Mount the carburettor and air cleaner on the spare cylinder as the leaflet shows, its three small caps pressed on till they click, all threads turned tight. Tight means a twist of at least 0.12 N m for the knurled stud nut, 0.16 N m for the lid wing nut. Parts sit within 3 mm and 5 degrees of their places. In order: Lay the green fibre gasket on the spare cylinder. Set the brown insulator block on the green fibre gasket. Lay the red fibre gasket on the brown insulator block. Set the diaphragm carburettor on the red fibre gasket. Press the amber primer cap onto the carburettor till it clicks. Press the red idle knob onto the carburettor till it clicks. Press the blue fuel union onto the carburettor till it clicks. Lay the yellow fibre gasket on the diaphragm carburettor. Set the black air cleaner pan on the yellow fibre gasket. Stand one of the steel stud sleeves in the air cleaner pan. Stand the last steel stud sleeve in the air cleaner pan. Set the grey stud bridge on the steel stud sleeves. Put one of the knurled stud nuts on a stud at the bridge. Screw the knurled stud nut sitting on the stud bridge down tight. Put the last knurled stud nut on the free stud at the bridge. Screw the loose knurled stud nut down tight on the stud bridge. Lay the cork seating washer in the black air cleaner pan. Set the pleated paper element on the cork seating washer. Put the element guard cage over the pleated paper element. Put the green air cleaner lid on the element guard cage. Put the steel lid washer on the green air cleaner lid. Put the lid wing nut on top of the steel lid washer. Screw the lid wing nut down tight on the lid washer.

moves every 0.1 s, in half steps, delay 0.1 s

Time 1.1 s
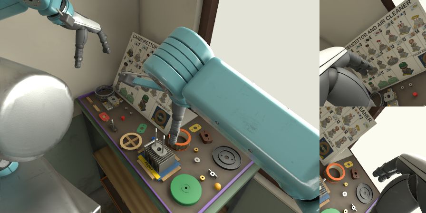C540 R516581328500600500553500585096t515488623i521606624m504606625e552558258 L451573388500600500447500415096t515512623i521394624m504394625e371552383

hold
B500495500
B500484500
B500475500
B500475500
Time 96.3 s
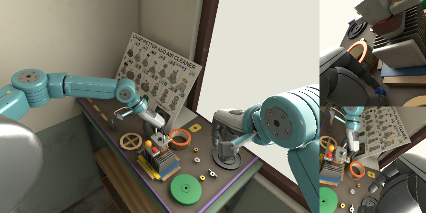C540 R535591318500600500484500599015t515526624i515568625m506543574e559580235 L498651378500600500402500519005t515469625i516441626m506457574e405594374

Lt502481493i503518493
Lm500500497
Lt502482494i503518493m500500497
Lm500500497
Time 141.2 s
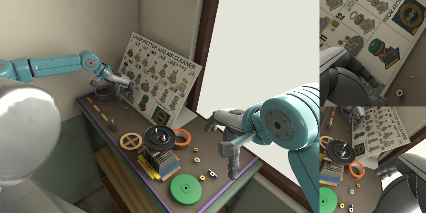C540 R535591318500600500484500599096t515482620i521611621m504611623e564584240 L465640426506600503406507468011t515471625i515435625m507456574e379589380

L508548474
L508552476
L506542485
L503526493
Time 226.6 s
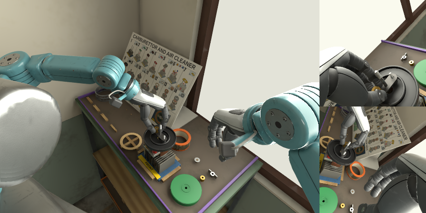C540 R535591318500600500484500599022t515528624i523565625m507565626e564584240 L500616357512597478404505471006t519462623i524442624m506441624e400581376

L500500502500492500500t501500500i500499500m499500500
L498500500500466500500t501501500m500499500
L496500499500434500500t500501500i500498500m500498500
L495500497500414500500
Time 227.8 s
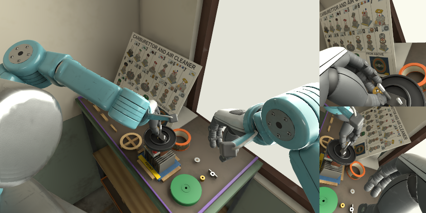C540 R535591317500600500484500599022t515528624i523565625m507565626e564584240 L500616356525597505497506400013t516465624i523436625m506440625e423566359

L499502504500612500500t502473488i499513495m499512494e403530568
L499500506500614500500t499477490i499510497m499511496
L501500506500606500500t496478490i498508497m500509496e432542541
L505500505498594498500t493480491m501508497
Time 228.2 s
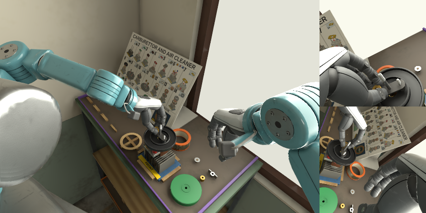C540 R535591318500600500484500599022t515528624i523565625m507565626e564584240 L499616357519597486427505432005t522461623i524440624m505443623e405572372

L507498503498576498500t495487495i499506498m501504498
L506498501498542498500t498497499i500502499m500499500
L504498497500502498500t498501500i501500500m500497501e498494498
L501498494500458498500t498502500i501499500m500495501e501472492
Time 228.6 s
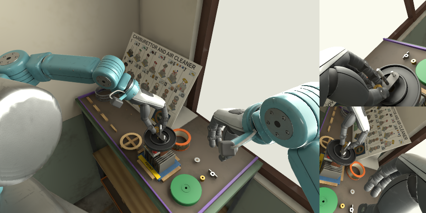C540 R535591318500600500484500599022t515528624i523565625m507565626e564584240 L500617357512597479405505468004t525462623i523439624m505446622e400580376

L499498492500428498500m500494502
L499500492498410500500i500499500m500496501
L501500492498396500500t499500500m500497501
L501500494500386500500t499500500i500501500m500499500
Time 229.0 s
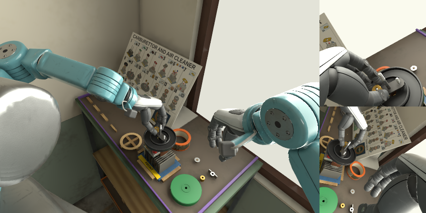C540 R535591318500600500484500599022t515528624i523565625m507565626e564584240 L500616356521597487436504423010t523464623i524438624m505440623e403572372

L501498496502382500500i500502500m500501500e606464425
L502498498504402499500t492501501i500502501m501501502
L502500500504450499500i500502501
L500502502502508500500t497497499i499500500m501499501
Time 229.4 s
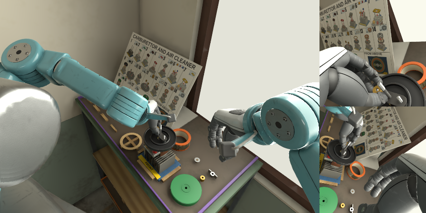C540 R535591317500600500484500599022t515528624i523565625m507565626e564584240 L500616356524597506504505400011t517465624i524439625m505440625e422565360

L499502504500564500500t500485495i498506498m500505497
L499502504500600500500t502476490i498510496m500509495e411524567
L497502507500614500500t501480492i499509497m500508496
L499500506500612500500t499482493m500507497e413538552
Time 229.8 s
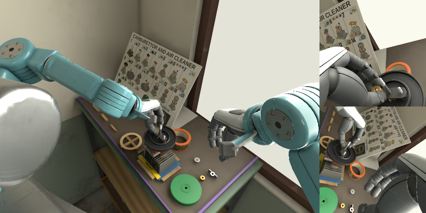C540 R535591318500600500484500599022t515528624i523565625m507565626e564584240 L500616356523597494455505411007t519462623i523440625m506441624e413567366

L503500506500600498500t495484494
L507498503498590498500i498508497m500505498
L506498501498568498500t493486494i498508497m500503499e488536514
L506498499499534496500t492487495i498508497m501500500
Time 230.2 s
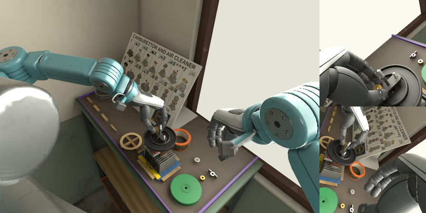C540 R535591318500600500484500599022t515528624i523565625m507565626e564583240 L500617357513597479408504462005t522462624i524440625m505444622e400577375

L504496497t490488496i499507498
Lt490488496m501497502
Lt489489496i499506498
Lt494494498i500503499m500499501
L503498495500498500500t501500500i499500500m500500499
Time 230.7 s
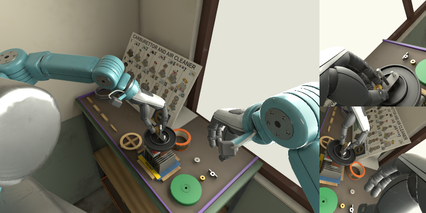C540 R535591318500600500484500599022t515528624i523565625m507565626e564584240 L500616357512597479405505470006t522463624i523439625m505445623e399579376

L503498495500478500500t500501500i500499500m500499500
L499498492498446500500t500501500i500498500m500498500e507474491
L496500490498424500500t499501499i500497500m500497500e524484488
L498500490500406500500i500498500m500498500e551478476
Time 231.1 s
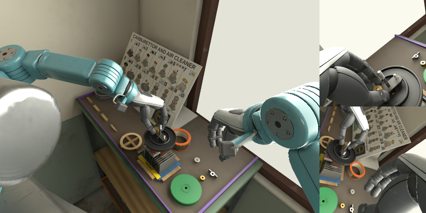C540 R535591318500600500484500599022t515528624i523565625m507565626e564584240 L500616357517597482416505446009t522465624i523438625m505443623e400576375

L501500492500392500500i500501500e576462458
L501498494502384500500e598460438
L502500498502380500500t493502501i501499500m501495502
L502498498504414499500t493500501i501503500
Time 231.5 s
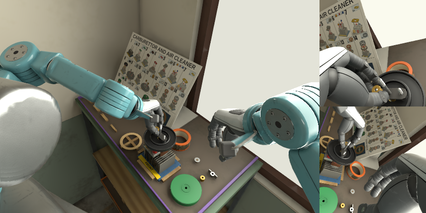C540 R535591318500600500484500599022t515528624i523565625m507565626e564584240 L500616356524597499479504402012t521466624i523438625m505441623e414570367

L500500500504466499500t496496499i500501500m501499501
L499502504502526500500t500484495i499508498m500507498e472494517
L497502505500578500500t503473488i498512495m499514494
L497502507500608500500t502476490
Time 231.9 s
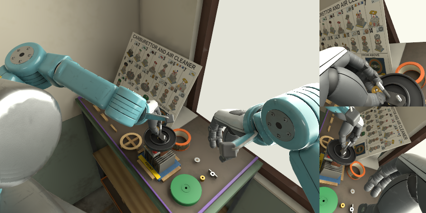C540 R535591317500600500484500599022t515528624i523565625m507565626e564584240 L500616356525597501487505401008t516463623i524441625m506440624e422568361

L499500506500618500500i498511496m500510496e401544564
L499498506502610500500e422534543
L503498506500598498500t496480491i498509497
L507498505499586496500t492485493i498509497m501506498
